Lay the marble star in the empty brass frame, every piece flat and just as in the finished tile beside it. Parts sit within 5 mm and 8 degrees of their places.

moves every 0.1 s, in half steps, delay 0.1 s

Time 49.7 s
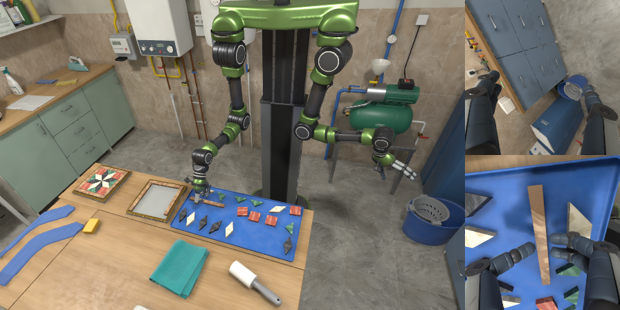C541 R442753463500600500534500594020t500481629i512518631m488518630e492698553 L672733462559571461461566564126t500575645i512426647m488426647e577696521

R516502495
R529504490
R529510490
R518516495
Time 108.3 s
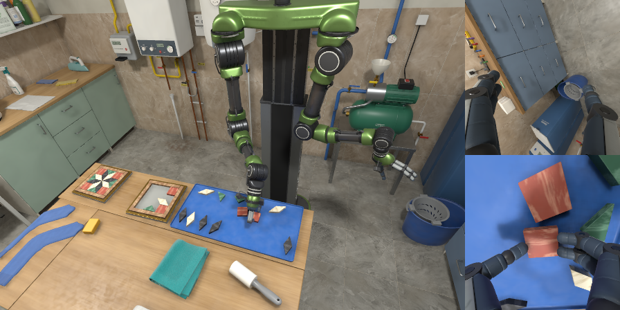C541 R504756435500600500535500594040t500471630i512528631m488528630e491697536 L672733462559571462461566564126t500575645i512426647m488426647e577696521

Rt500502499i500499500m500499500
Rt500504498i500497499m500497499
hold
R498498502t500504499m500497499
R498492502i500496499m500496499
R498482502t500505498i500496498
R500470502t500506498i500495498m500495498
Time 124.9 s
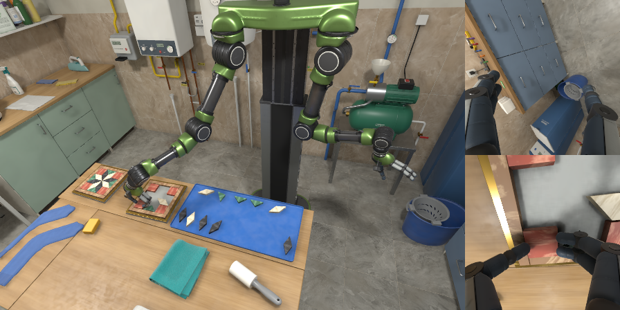C541 R362752461500600500595500469036t500474629i512527631m488527631e444678510 L672733462559571461461566564126t500575645i512426647m488426647e577696521

R502492502t500502499i500498499m500498499
R502486502t500499500i500501500m500501500
R504478500t500498500i500503500m500503500
R514476497t500497500
R530478492
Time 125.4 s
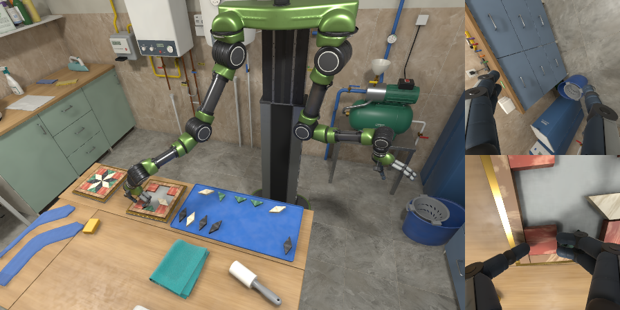C541 R362750460499600499595500469039t500473629i512528631m488528631e444679510 L672733462559571461461566564126t500575645i512426647m488426647e577696521

R555478482t500498500
R578476473500502500500i500500499m500500499
R604480463
R621486458500502498500
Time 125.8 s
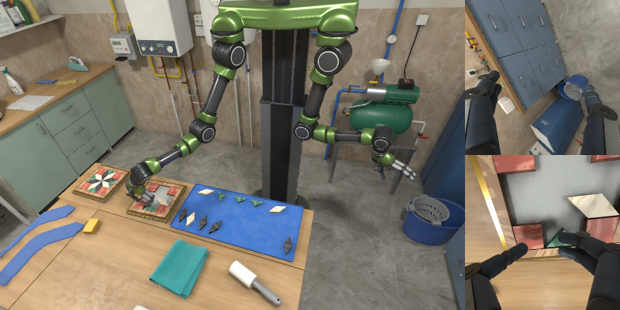C541 R369747458499600499595500469042t500470629i512530631m488530631e449682511 L672733462559571461461566564126t500575645i512426647m488426647e577696521

R633492453500502498500t500499501
R637496453
R637498451500504498500
R637500451
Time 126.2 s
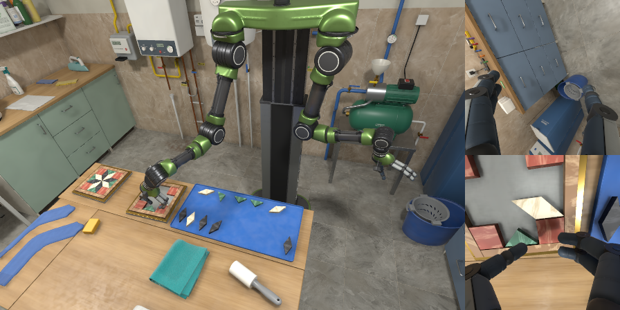C541 R389746451499600499595500468043t500470629i512529630m488529631e460687512 L672733462559571462461566564126t500575645i512426647m488426647e577696521

R637502451
R635506453500502500500
R623516458
R606524463500502498500
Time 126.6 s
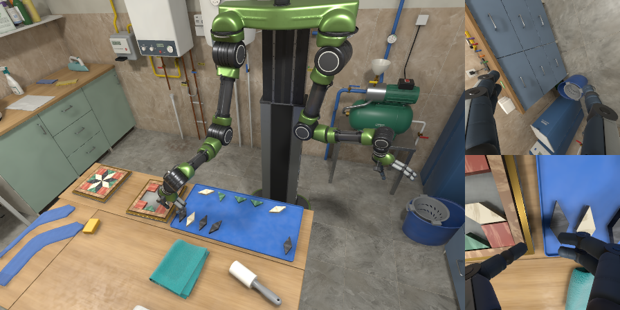C541 R414746441499600500594500466043t500469630i512529630m488529630e472690512 L672733462559571462461566564126t500575645i512426647m488426647e577696521

R580528473
R555526480
R531522490
R514520497500500500500
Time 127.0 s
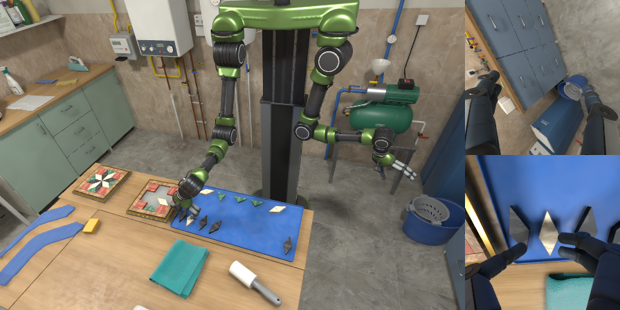C541 R427751437500600500594500466043t500469630i512529630m488529630e475690511 L672733462559571462461566564126t500575645i512426647m488426647e577696521

hold
hold
R500502502
R500500502
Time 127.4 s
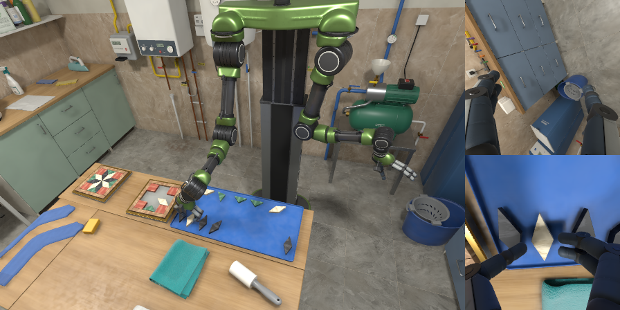C541 R428753436500600500594500466043t500469630i512529630m488529630e475690511 L672733462559571461461566564126t500575645i512426647m488426647e577696521

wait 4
R498500502
hold
hold
hold
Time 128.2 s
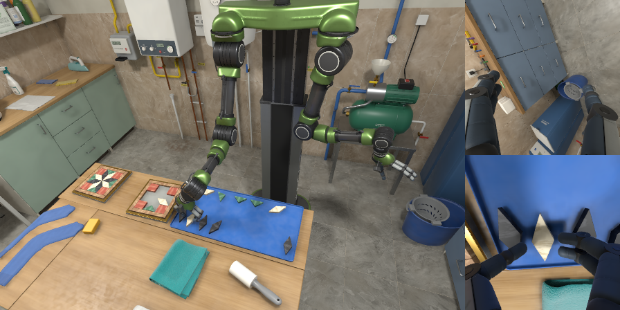C541 R428753436500600500594500466043t500469630i512529630m488529630e475690511 L672733462559571461461566564126t500575645i512426647m488426647e577696521

R500508502t500503500i500497500m500497500
R500516504t500503499i500498500m500498500
R500516504t500503500i500497500m500497500
Rt500503499
Rt500501500i500500501m500500501
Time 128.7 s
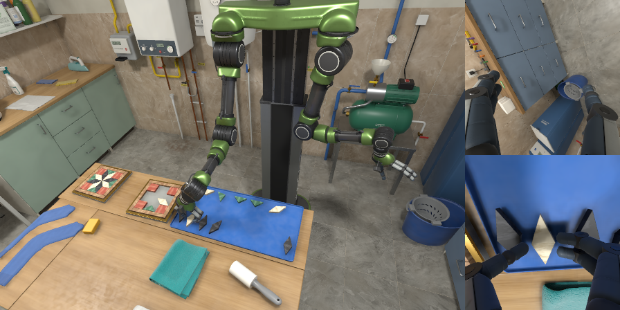C541 R428755436500600500594500466039t500472629i512527630m488527630e475690511 L672733462559571461461566564126t500575645i512426647m488426647e577696521

Ri500499500m500499500
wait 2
Rt500505500i500495500m500495500
hold
Ri500495500m500495500
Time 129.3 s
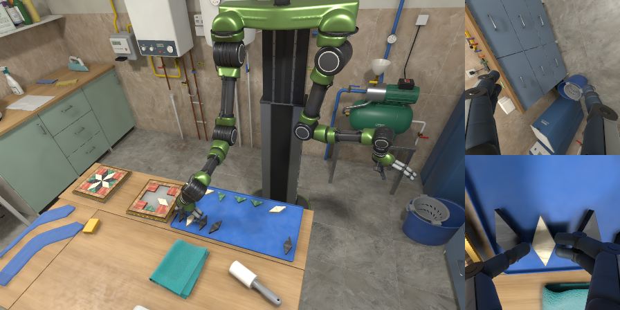C541 R428756436500600500594500466032t500475629i512524631m488524631e475690511 L672733462559571461461566564126t500575645i512426647m488426647e577696521

Rt500505500i500495500m500495500
Rt500505500i500495500m500495500
Rt500500501i500495500m500499500
Rt500502499i500498499m500498499
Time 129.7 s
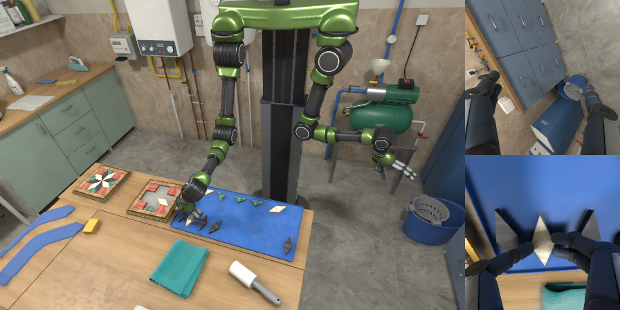C541 R428755436500600500594500466023t500480629i512520631m488520631e475690511 L672733462559571461461566564126t500575645i512426647m488426647e577696521

Rt500505497i500496497m500496497
Rt500508495i500494496m500494496
Rm500494497
R500498502t500508496i500493497m500493497
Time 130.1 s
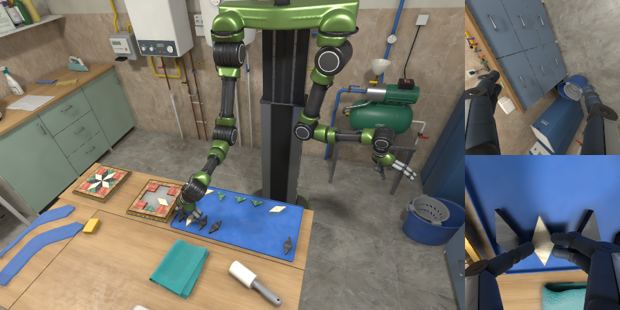C541 R428756436500600500594500466023t500480629i512520631m488520630e475690511 L672733462559571462461566564126t500575645i512426647m488426647e577696521

R500492502
R500482502
R500470502
R494466504500502500500
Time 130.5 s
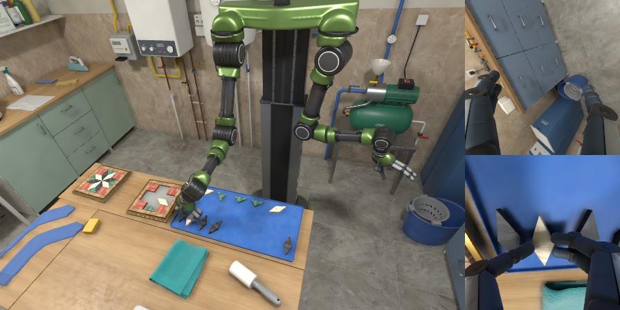C541 R428753437500600500594500466023t500480629i512520631m488520630e475690511 L672733462559571461461566564126t500575645i512426647m488426647e577696521

R483468509500504500500
R463470518500508500500
R440468530500510500500
R413470542500516500500
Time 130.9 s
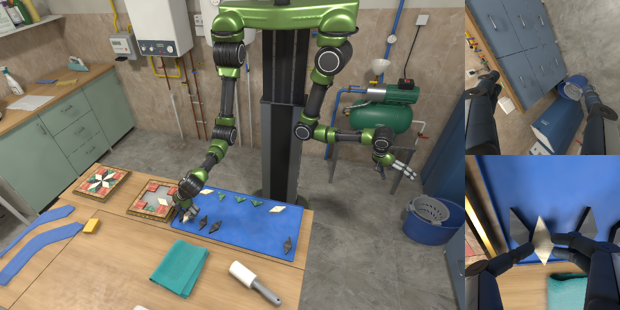C541 R424749438500600500593500463023t500480629i512520631m488520630e474690511 L672733462559571461461566564126t500575645i512426647m488426647e577696521

R391478553500520500500
R376486560500522500500
R368494565500524500500
R364498565500524500500
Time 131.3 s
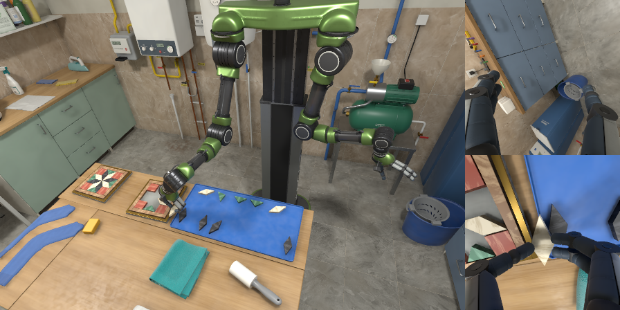C541 R404746447500600500588500452023t500480629i512520631m488520630e466688512 L672733462559571461461566564126t500575645i512426647m488426647e577696521

R364500565500524500500
R372500563500522502500
R384504558500520502500
R405506548500518502500
